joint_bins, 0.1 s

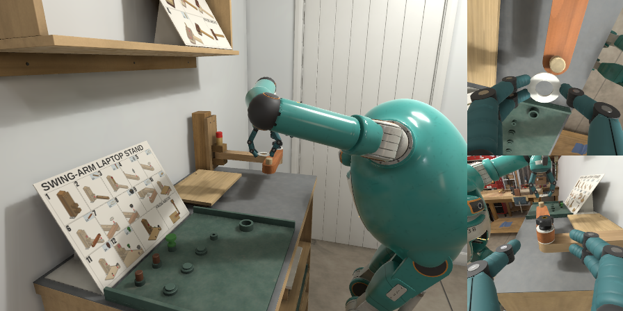R joints 49 57 -5 80 137 -91 19, 489 -228 181, -12 98 -17, 99 12 0, 70, tips 0 -44 145, 12 42 147, -12 43 147. L joints 116 64 -71 110 107 -96 92, 439 134 197, 3 1 -100, -95 -31 -3, 40, tips 0 29 145, 12 -28 146, -12 -28 147. Torso joints 436. Base. Camera 39 1124 510, 45 -85 -29, -89 -46 -3

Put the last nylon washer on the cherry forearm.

128 128 128 128 128 128 128 142 128 128 128 128 128 128 128 128 128 128 123 128 128 126 130 134 50 128 128 128 128 128 128 128 128 128 128 128 128 128
